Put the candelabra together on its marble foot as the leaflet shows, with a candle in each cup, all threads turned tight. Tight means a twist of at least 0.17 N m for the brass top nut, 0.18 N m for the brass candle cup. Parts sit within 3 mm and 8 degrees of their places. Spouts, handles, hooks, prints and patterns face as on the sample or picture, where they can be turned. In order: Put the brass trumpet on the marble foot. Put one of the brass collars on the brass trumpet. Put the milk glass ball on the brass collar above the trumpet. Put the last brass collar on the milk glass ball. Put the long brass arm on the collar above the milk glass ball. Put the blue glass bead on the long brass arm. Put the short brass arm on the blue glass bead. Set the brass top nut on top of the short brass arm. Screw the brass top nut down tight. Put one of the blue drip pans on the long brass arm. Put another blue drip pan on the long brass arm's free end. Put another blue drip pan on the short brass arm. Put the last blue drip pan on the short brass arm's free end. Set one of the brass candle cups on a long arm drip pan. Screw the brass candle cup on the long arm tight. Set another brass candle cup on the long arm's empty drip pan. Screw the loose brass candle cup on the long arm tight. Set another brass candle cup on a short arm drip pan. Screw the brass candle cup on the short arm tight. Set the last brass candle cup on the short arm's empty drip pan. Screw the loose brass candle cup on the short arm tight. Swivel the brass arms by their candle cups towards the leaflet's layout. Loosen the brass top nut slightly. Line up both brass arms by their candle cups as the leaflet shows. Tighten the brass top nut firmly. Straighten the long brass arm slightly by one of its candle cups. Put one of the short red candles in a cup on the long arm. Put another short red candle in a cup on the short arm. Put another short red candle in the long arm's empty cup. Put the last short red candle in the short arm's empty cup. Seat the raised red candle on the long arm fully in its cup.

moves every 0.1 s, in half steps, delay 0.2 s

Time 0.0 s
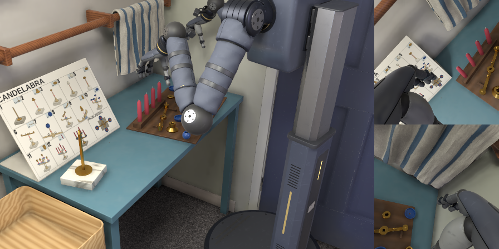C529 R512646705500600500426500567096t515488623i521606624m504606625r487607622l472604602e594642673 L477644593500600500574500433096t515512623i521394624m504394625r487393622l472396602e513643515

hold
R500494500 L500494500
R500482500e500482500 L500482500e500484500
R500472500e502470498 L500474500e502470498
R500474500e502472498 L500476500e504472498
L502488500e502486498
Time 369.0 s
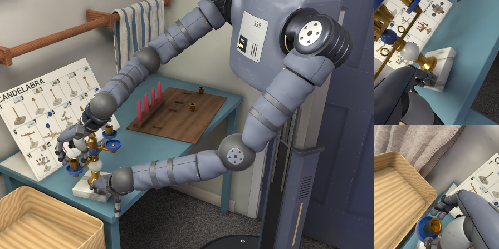C529 R423671497500600500404500528039t515520624i524573625m506574625r490540562l478540555e470618568 L447709497483598510549517414096t515512623i521394624m504394625r487393622l472396602e537637463

Rr500500502l500500502
Rr500500502
R498490500r500500502
R498476500
R500468500
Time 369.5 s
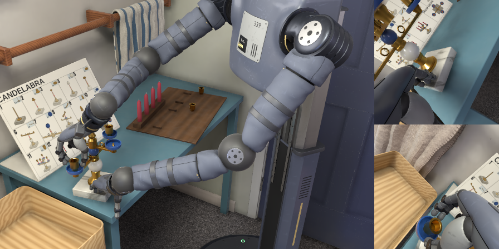C529 R423671497500600500404500528039t515520624i523574625m506574626r490540565l478539559e470618568 L447709497483598510549517414096t515512623i521394624m504393625r487393622l472396602e537637463

R500468500
R498474500
Lm500501501
hold
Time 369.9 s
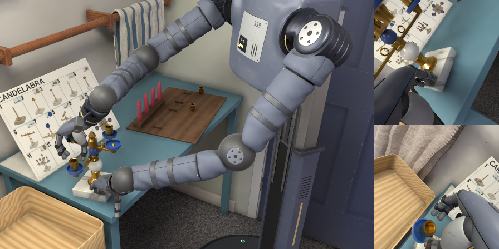C529 R423665497500600500404500528039t515520624i523574625m506574626r490540566l478539560e469617568 L447709497483598510549517414096t515512623i521394624m504393625r487393622l472396602e537637463

hold
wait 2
R500504500
hold
hold
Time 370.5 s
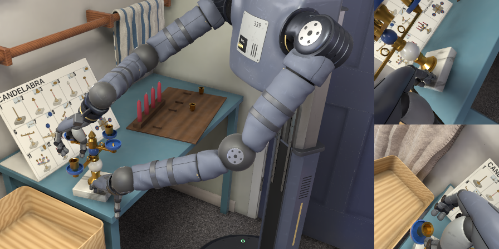C529 R422663497500600500404500528039t515520624i523574625m506574626r490540566l478539560e469616568 L447709497483598510549517414096t515512623i521394624m504394625r487393622l472396602e537637463

hold
hold
Re519524491
Re537544485
R500502500e542546481
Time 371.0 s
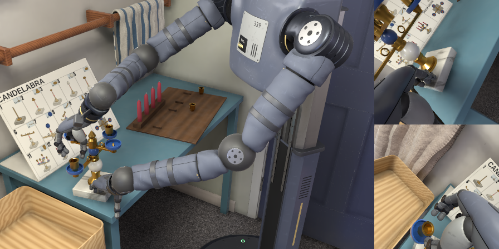C529 R423664497500600500404500528039t515520624i523574625m506574626r490540566l478539560e469616568 L447709497483598510549517414096t515512623i521394624m504394625r487393622l472396602e537637463

Re542542479
Re544538475 Lm500502500
Re544536473
Re547532470
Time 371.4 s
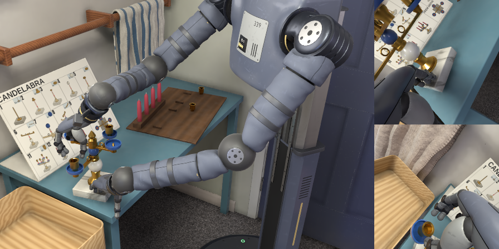C529 R423663497500600500404500528039t515520624i523574625m506574626r490540566l478539560e477626564 L447709497483598510549517415096t515512623i521394624m504394625r487393622l472396602e537637463

Re547528468
hold
Re513506491
Lm500502501
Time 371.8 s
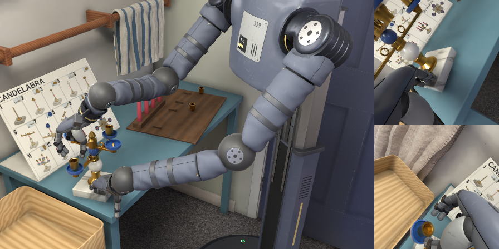C529 R423663497500600500404500528039t515520624i523574625m506574626r490540566l478539560e488633558 L447709497483598510549517414096t515512623i521394624m504394625r487393622l472396602e537637463

hold
hold
R500486506
R503472516500502500500
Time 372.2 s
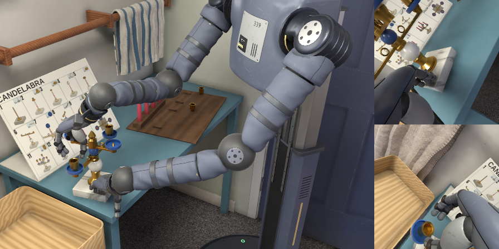C529 R423664497500600500404500528039t515520624i523574625m506574626r490540566l478539560e489633557 L447709497483598509549517414096t515512623i521394624m504394625r487393622l472396602e537637463

R511470545500506500500
R518476576500510500500
R526490604500512500500
R531502621500514498500
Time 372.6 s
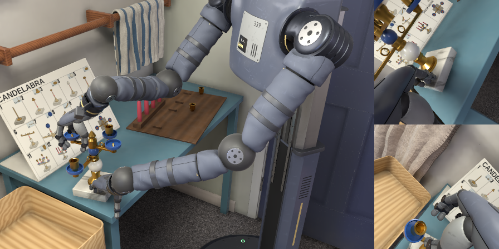C529 R424659501500600500405500530039t515520624i523574625m506574626r490540566l478539560e489635560 L447709497483598510549517414096t515512623i521394624m504393625r487393622l472396602e537637463

R532514627500514498500e534530599
R532520627500514500500e538524603
R532526625502514500500
R532528623502516498500
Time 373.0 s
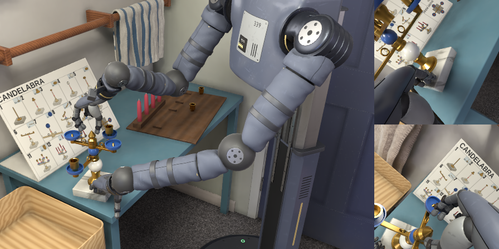C529 R429658523500600499408500538039t515520624i523574625m506574626r490540566l478539560e495642579 L447709497483598510549517414096t515512623i521394624m504394625r487393622l472396602e537637463

R534528623500518498500
R537530621500520500500
R541530620502522500500 Lm499501501
R545530618502526498500e572488580
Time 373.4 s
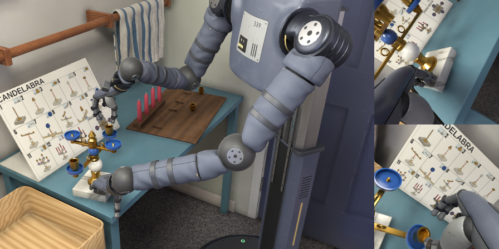C529 R438664554500600499413500550039t515520624i523574625m506574626r490540566l478539560e508645600 L447709497483598510549517414096t515512623i521394624m504394625r487393622l472396602e537637463

R551530616500530498500
R553530617500534500500
R557530613502536500500
R562530611502538500500
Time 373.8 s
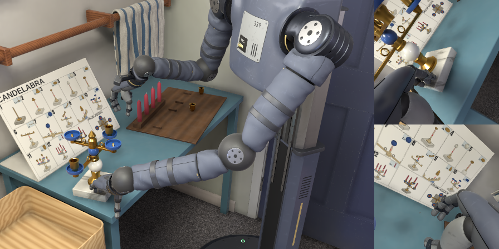C529 R448671581500600499425501566039t515520624i523574625m506574626r490540566l478539560e525643618 L447709497483598510549517414096t515512623i521394624m504394626r487393622l472396602e537637463

R566530607502542500500e584480527
R570530606502546498500e579480516
R572530604500550498500e578484502 Lm500501500
R576530602500552500500e575486490
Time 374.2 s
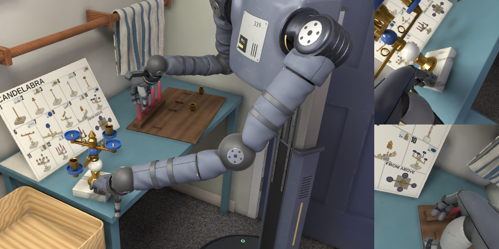C529 R462677606499600500447500585039t515520624i523574625m506574626r490540566l478539560e545639626 L447709497483598510549517414096t515512623i521394624m504394626r487393622l472396602e537637463

R581530599502556500500e568488483
R581528597502556498500e558492478
R581530595502556498500e548494476
R583532595500558500500e540496475
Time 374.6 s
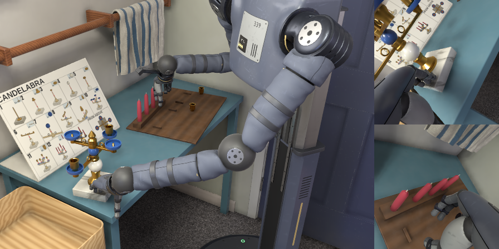C529 R477683626500600499479501598039t515520624i523574625m506574626r490540566l478539560e562635625 L447709497483598510549517414096t515512623i521394624m504394625r487393622l472396602e537637463

R583534595500558500500e530500476
R579536592502556498500e518492495
R570536582502548498500e509486513 Lm500501501
R557534569500540500500e503494508
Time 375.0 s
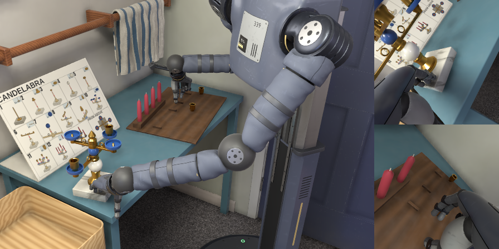C529 R498691650499600499529501596039t515520624i523574625m506574626r490540566l478539560e571634620 L447709497483598510549517414096t515512623i521394624m504394625r487393622l472396602e537637463

R539530545500528500500e498502500
R522522524502516498500
R507512509
R500504502
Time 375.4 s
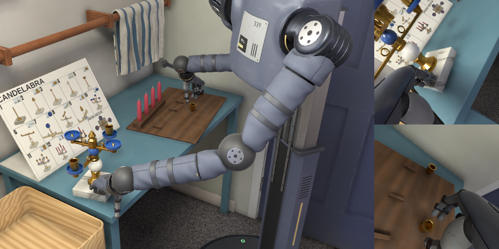C529 R511698665499600499556501583039t515520624i523574625m506574626r490540566l478539560e572633621 L447709497483598509549517414096t515512623i521394624m504394626r487393622l472396602e537637463

R498502500500500500500
R498500500
hold
hold
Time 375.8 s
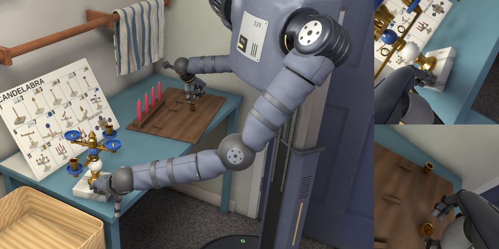C529 R512700666500600500559500581039t515520624i523574625m506574626r490540566l478539560e572633621 L447709497483598510549517415096t515512623i521394624m504394626r487393622l472396602e537637463

hold
R498498500
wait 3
R500510500 Lm500501500
R500520498
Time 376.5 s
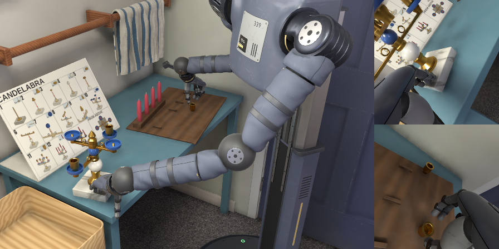C529 R512699666500600500559500581039t515520624i523574625m506574626r490540566l478539560e572633621 L447709497483598510549517415096t515512623i521394624m504394626r487393622l472396602e537637463

R500528498
R500530500500498500500
R500526500
R500518500
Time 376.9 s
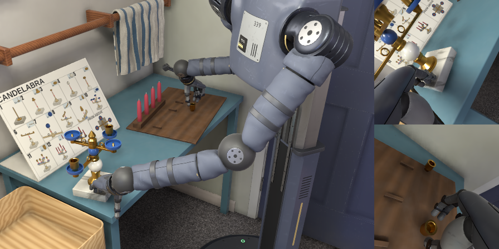C529 R512702666500600500559500581039t515520624i523574625m506574626r490540566l478539560e571634620 L447709497483598510549517415096t515512623i521394624m504393625r487393622l472396602e537637463

hold
hold
Lm500502501
hold
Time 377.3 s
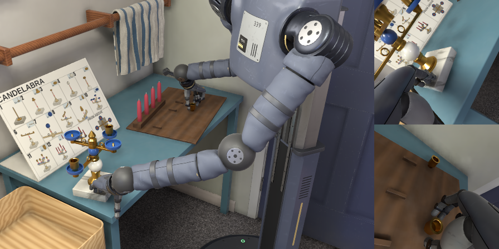C529 R512707666500600500558500581039t515520624i523574625m506574626r490540566l478539560e570635619 L447709497483598509549517415096t515512623i521394624m504393625r487393622l472396602e537637463

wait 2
Rt500505500i500495500m500494500
R500500498
Ri500495500m500494500
Rt500504500i500495500m500494500
R500500500500502500500i500495500m500494500
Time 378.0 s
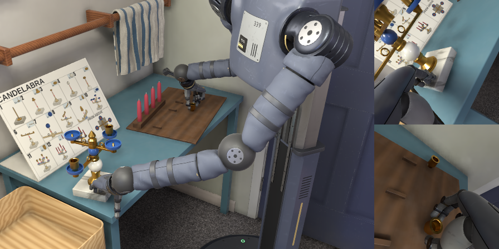C529 R512707666500600500558500581030t515524624i523569625m506569626r490540566l478539560e570635619 L447709497483598510549517415096t515512623i521394624m504394625r487393622l472396602e537637463

Rt500504500i500495500m500494500
Rt500504500i500495500m500499499
Rt500501500i500499500m500498499
R498500500500498500500t500506499i500498499m500496498
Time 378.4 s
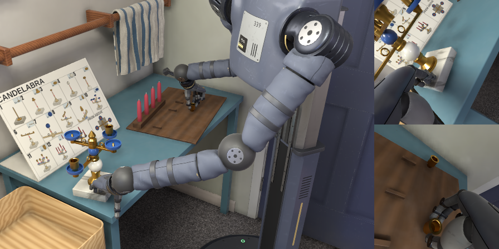C529 R512707666500600500559500581023t515526624i524564626m506563626r490540566l478539560e570635619 L447709497483598510549517415096t515512623i521394624m504394625r487393622l472396602e537637463

Rt501511497i499495498m500493498r500500497l501500497
Rm500494498
Rt501511497m500494498r500500497
R500490500i499494499r500500497l501501497
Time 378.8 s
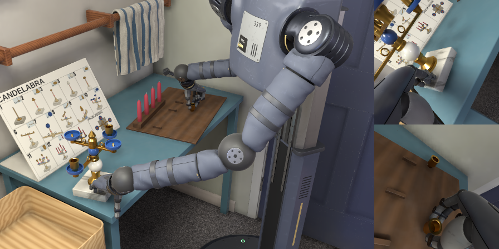C529 R512707666500600500558500581021t515527624i524563625m506562625r490540565l479539559e570635619 L447709497483598510549517415096t515512623i521394624m504394625r487393622l472396602e537637463

R500476500
R500464500t501511497i499494498r500500497l500500498 Lm500501500
R496454498r500501497l500500498e509488513
R483440487500498500500t501512497i499494498m499493498l500500498e505488516
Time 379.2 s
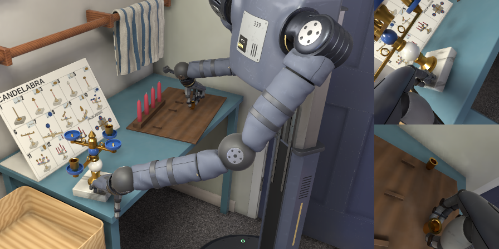C529 R512704666500600500558500581020t515527624i523563626m507562625r490540561l479540555e571634619 L447709497483598510549517415096t515512623i521394624m504394625r487393622l472396602e537637463

R466432473500494500500t501514497i499493498r500501498l500501498
R440438451498486500500m500493497r500501498
R417446433498480498500m500493497l500501499
R406454422500480498500r500501499l500501499e435520515
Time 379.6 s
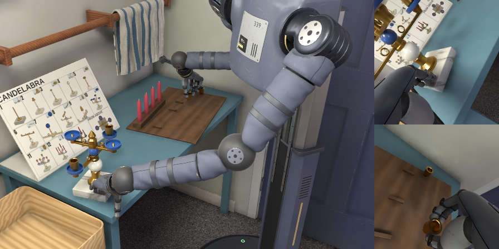C529 R507690662500600500555500583020t515528624i523563625m506561626r490541558l479540552e572632622 L447709497483598509549517415096t515512623i521394624m504394625r487393622l472396602e537637463

R404462422500480500500e425520514
R413472429500480500500e428524498
R423478438500482502500t500514496r499501499e432558426
R425480436500482500500e429572380
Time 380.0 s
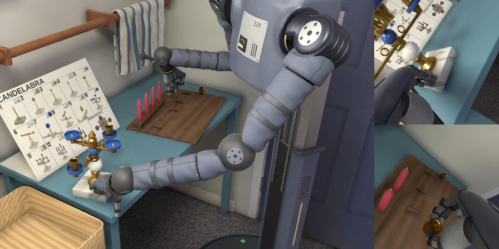C529 R486681645500600500541500591020t516527624i523563625m506561626r490542557l478541551e558637624 L447709497483598509549517414096t515512623i521394624m504394625r487393622l472396602e537637463

R420478421500476500500e424554392 Lm500501501
R411476411500466500500e430530426
R411474405500458500500e437512459
R417474403500452500500
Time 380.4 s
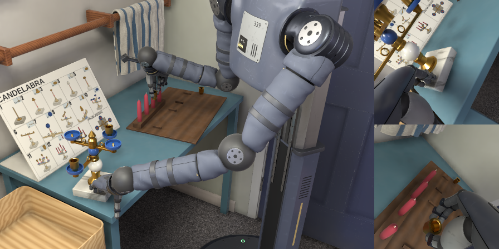C529 R469676629500600500525500597020t515528624i523563625m506561626r490543556l478541551e542649606 L447709497483598510549517415096t515512623i521394624m504393625r487393622l472396602e537637463

R424474400500446500500
R426474394498440502500e455502480 Lm500502501
R430474390498436502500
R436476393498434500500
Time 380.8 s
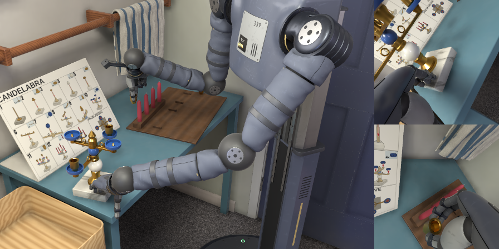C529 R451670607501600501487499599020t515528624i523563625m506561626r489543556l478541551e529650599 L447709497483598509549517415096t515512623i521394624m504394625r487393622l472396602e537637463

R440476397498434500500
R446478397498434500500
R450480400498434500500e458488501
R454480402498434500500
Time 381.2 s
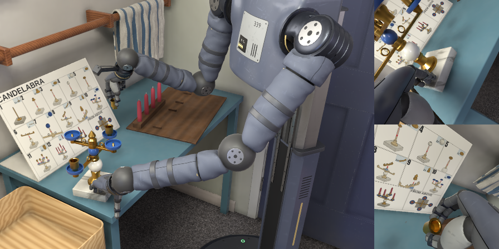C529 R437664584501600501441500580020t515528624i523563625m506561626r489543556l478541551e519649596 L447709497483598510549517415096t515512623i521394624m504394626r487393622l472396602e537637463

R455480404498432500500
R457480404498432502500
R461482407498434502500 Lm499501500
R463482407496434500500
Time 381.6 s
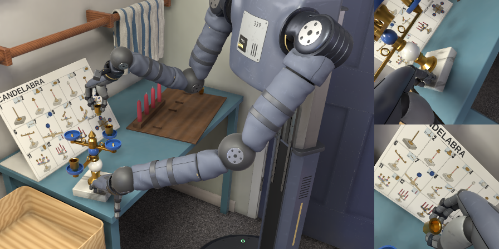C529 R428660565501600501412500547020t515528624i523563625m506561626r489543556l478541551e509646595 L447709497483598510549517415096t515512623i521394624m504394626r487393622l472396602e537637463

R463482409496432498500
R465482413498434500500
R470484421498442500500
R477488436498454500500
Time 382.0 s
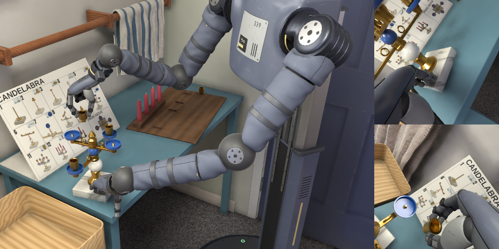C529 R418655542500600501400500491020t515528624i523563625m506561626r489543556l478541551e498642593 L447709497483598510549517414096t515512623i521394624m504393625r487393622l472396602e537637463

R484492455496468500500
R490496473496480500500
Lm500502501
R500500498
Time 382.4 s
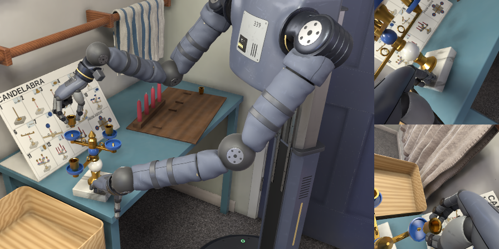C529 R414653529500600501408500461020t515528624i523563625m506561626r489543556l478541551e489637589 L447709497483598510549517414096t515512623i521394624m504393625r487393622l472396602e537637463

hold
hold
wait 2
R500502500t499514496m500494498l500501500
hold
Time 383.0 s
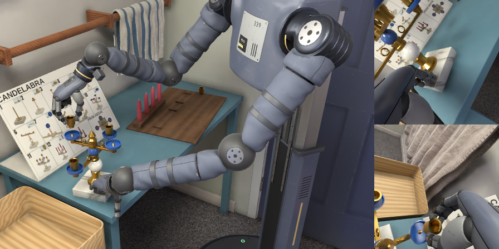C529 R414652529500600500409500459020t515528624i523563625m506561626r489543556l478541551e489637589 L447709497483598510549517414096t515512623i521394624m504394625r487393622l472396602e537637463

hold
R498510500
R498520502
R498526502
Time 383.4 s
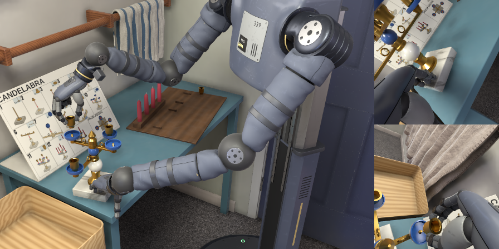C529 R414653529500600500409500459020t514528624i523563625m506562626r489543556l478542551e489637589 L447709497483598510549517414096t515512623i521394624m504394625r487393622l472396602e537637463

R498524502
R500522500
R500516500
R500508500
